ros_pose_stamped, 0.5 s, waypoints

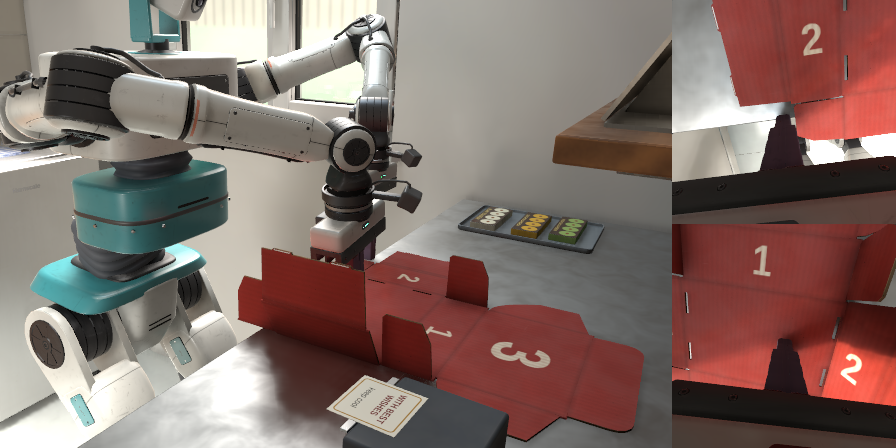R 529 -104 15, 1 13 -99, -1 -99 -13, 0. L 422 158 12, 0 0 -100, -1 -100 0, 0. Base. Camera 877 -794 404, -46 83 -30, 87 49 3
right_pose: {position: {x: 0.5287, y: -0.1045, z: 0.0149}, orientation: {x: -0.998, y: 0.004, z: -0.003, w: 0.067}}
right_gripper: {position: 0.0000}
left_pose: {position: {x: 0.4219, y: 0.1576, z: 0.0120}, orientation: {x: -1.000, y: 0.007, z: -0.001, w: 0.001}}
left_gripper: {position: 0.0000}
base: {forward: 0.0000, left: 0.0000, turn_left: 0.000}

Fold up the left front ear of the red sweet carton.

right_pose: {position: {x: 0.5286, y: -0.1037, z: 0.0019}, orientation: {x: -0.998, y: 0.004, z: 0.000, w: 0.068}}
left_pose: {position: {x: 0.4230, y: 0.1467, z: 0.0126}, orientation: {x: -1.000, y: 0.007, z: 0.000, w: -0.001}}
base: {forward: 0.0000, left: 0.0001, turn_left: 0.000}
